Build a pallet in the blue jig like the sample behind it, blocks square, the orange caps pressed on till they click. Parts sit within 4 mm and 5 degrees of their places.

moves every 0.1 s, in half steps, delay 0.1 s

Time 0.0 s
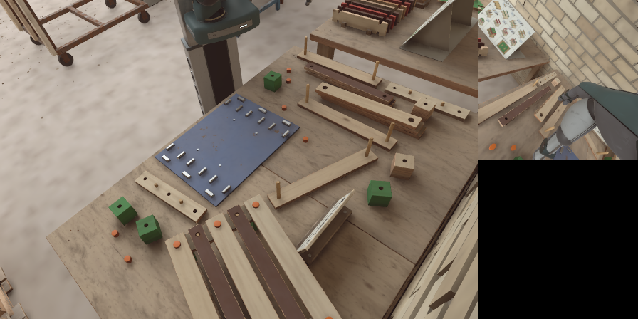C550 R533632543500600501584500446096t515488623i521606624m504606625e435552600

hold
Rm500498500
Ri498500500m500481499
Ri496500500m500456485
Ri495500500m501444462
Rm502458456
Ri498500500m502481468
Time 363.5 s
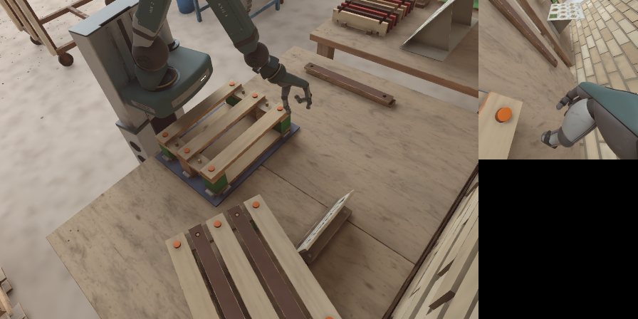C550 R528681451509593464597500525034t515513625i516581625m507544575e452555468

R552520561500484500500
R565524578500480500500
R571528586500478500500
R572528590500480500500
R572528592500480498500
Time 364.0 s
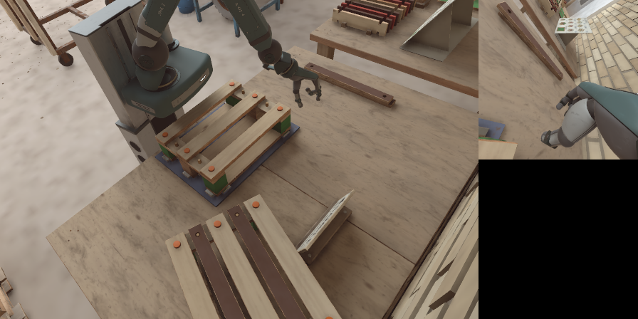C550 R541687467514593466592500538034t515513625i516581625m507544575e462561473

R574528592500482498500
R572528590500482500500
R572528592500484500500
R572528592500484498500
R574528592500486498500
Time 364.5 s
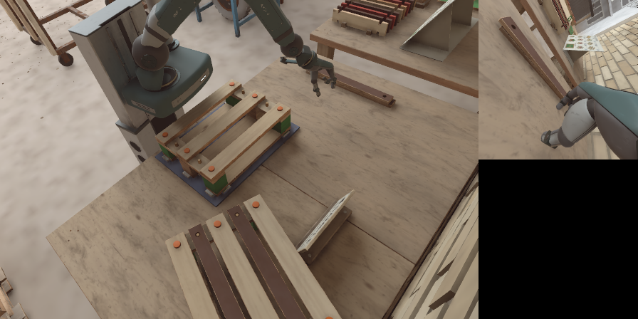C550 R559694489519593468585501553034t515513625i516581625m507544575e474573483

R572526590500486498500
R572526590500488498500
R571526588500488498500
R568526583500490500500
R553520567500492500500
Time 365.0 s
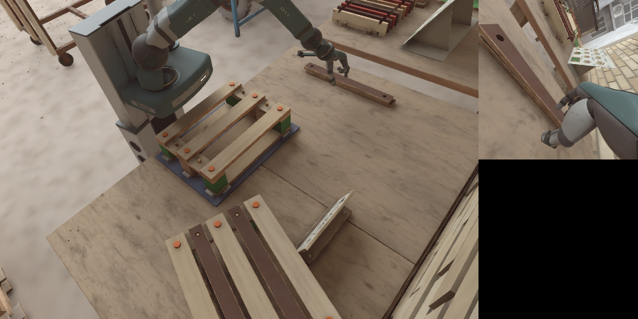C550 R578701512523593471578500563034t515513625i516581625m507544575e485589493

R536514549500494498500
R519506525
R506502510
hold
hold
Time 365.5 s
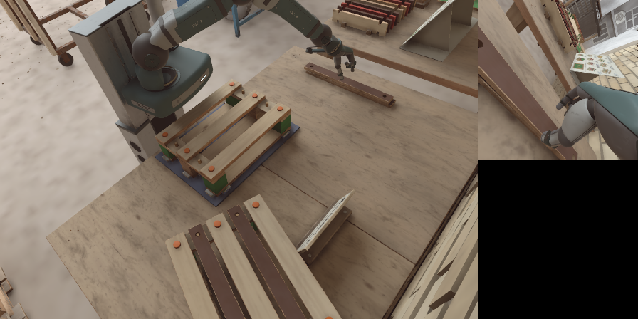C550 R586705523524593472575500566034t515513625i516581625m507544575e488598497

R498518500
R496538499
R496544499
R498532500
R500518500
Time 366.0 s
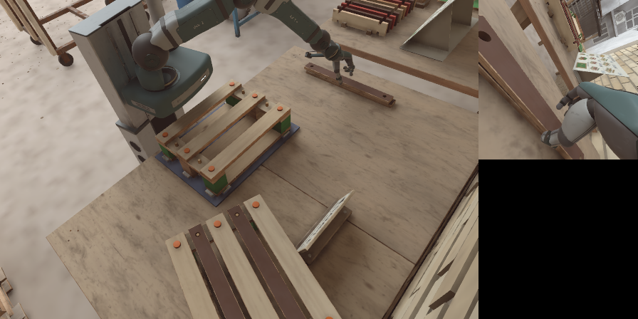C550 R586710523524593472575500566034t515513625i516581625m507544575e490602498

hold
hold
R498500500t500506500i500494501
Rt500512500i500488501
Ri500488500
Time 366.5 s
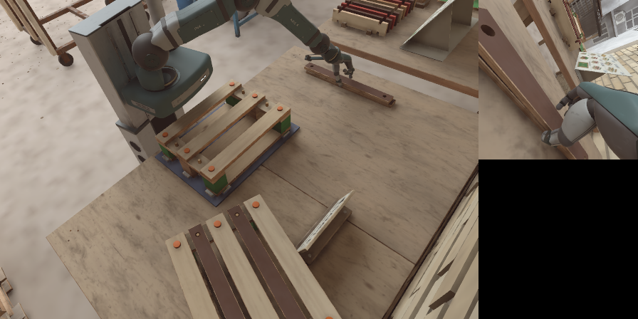C550 R586713523525593472575500566030t515516625i516578626m507544575e490604498

Ri500495500m500500499
Rt500504498i500494498
Rt501512497i502486496m500500497
Rt501519495i502478494m500500497
Rt501520495i502481495m500500497
Rt501521495i502480495m500500497
Rt501522495m500500497
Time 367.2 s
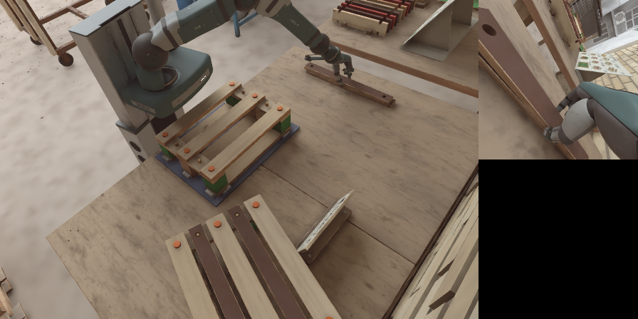C550 R586713523525593472575500566021t515521624i515570625m507544571e490604498

Rm500500497
hold
Rt501521495i503479494m500500497
R500496500
R500482500
R497466497m500500497
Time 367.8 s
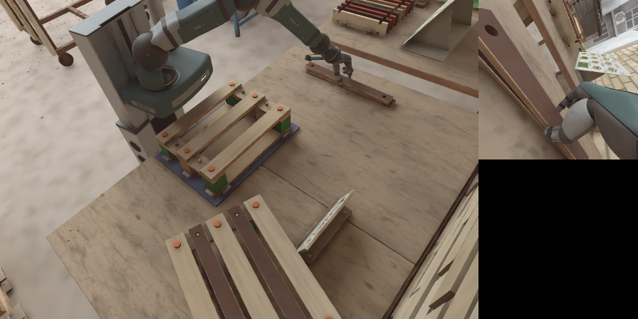C550 R586713523525593472575500566020t515522624i515571625m507544566e490604498

R481450485
R459440472500502500500
R437434459500504500500m500501499
R425436450500506500500
R420436447500506500500
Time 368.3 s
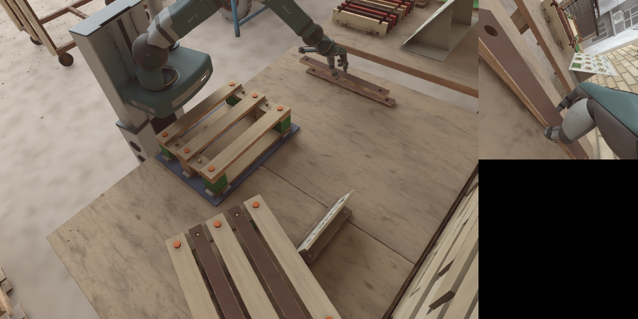C550 R576699517525593472576499565021t515522624i515571625m507544563e484589495

R418436445500506502500
R420438445500508502500
R423442448500508502500
R440454458500506502500
R458468470500504502500
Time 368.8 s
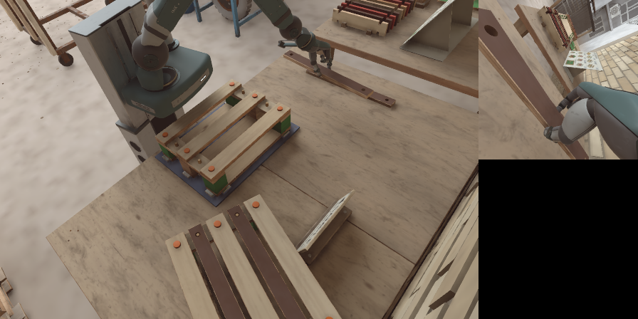C550 R556683504523593471580499560021t515522624i515571625m507545563e469568488

R479484483
hold
R501498496
hold
hold
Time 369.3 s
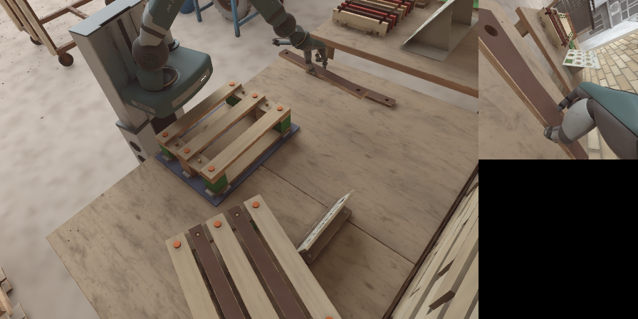C550 R553680501522593470581500559021t515522624i515571625m507545563e464563486

hold
B500500498
B498500492
B496500483
B495500473
R498498498 B493500465
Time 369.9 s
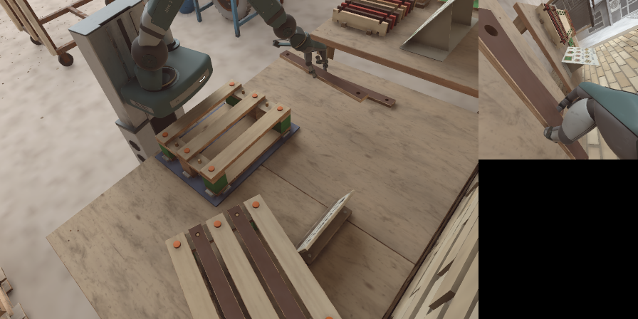C550 R552680496521593470582500557021t515522624i515571625m507545563e463563485

B491500456
B490500448
B489501442
R500500498 B487501435
R498500498 B485501429
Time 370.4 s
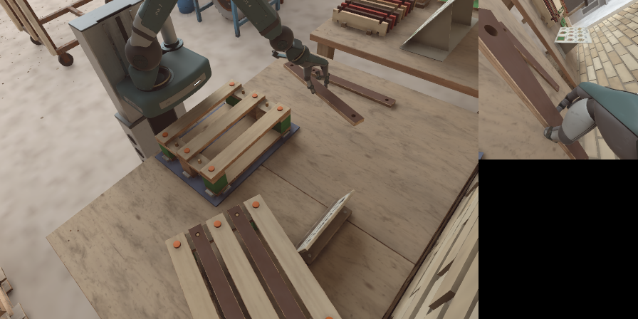C550 R548680471515593466591500541021t515522624i515571625m507545563e458563477

B485501425
B484501421
B484501418
R500498498500500500500 B483501415
B483502414
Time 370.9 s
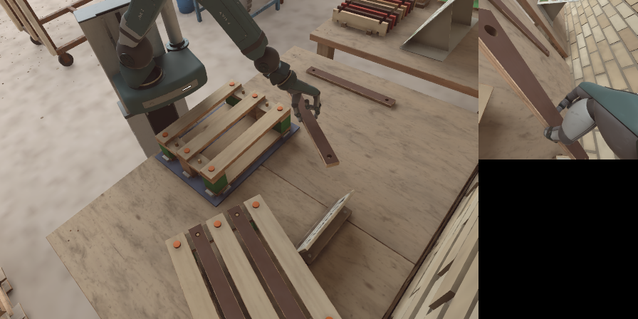C550 R532681436505593463599500514021t515522624i515571625m507545563e448563466

B483502413
B483502415
B484502419
Rt500521494 B484502422
B485501426
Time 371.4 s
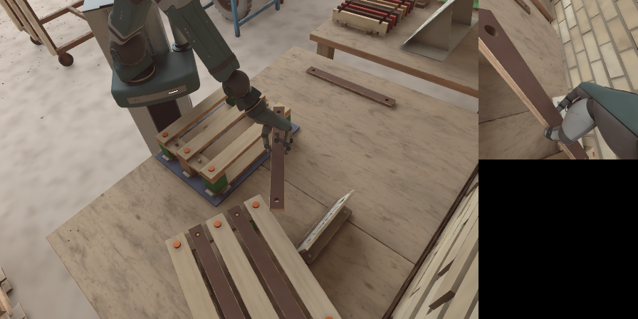C550 R504680404494593464599500483021t515522624i515571625m507545563e434563458

B486501430
R500500502 B488501436
B489501442
B491501450
R500498500 B492501457
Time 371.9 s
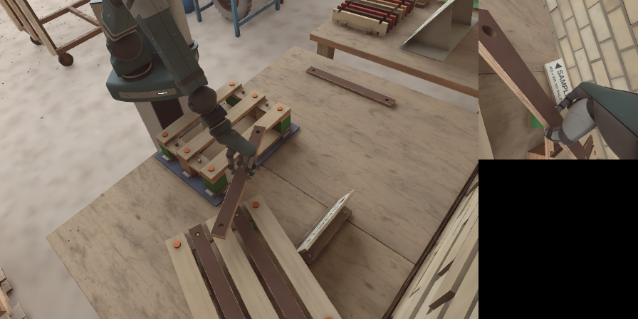C550 R478681386485593466592500461021t514522624i515571625m507545563e421563455

B493501466
R500498500 B495501475
B497501484
R502500500
B495501496
